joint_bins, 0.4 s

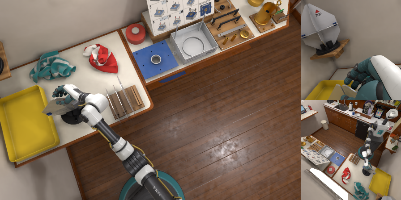R joints 58 1 65 33 -52 34, 782 -126 245, 40 78 -48, 91 -36 19, 19, tips 16 30 124, 24 64 126, 4 63 125, -13 60 120, -28 62 109. Torso joints 334. Base. Camera 291 -256 1133, 20 -19 -96, -69 -72 0

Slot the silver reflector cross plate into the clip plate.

115 137 167 104 103 156 49 128 128 128 128 128 128 128 128 128 129 129 129 128 130 128 128 128 128 128
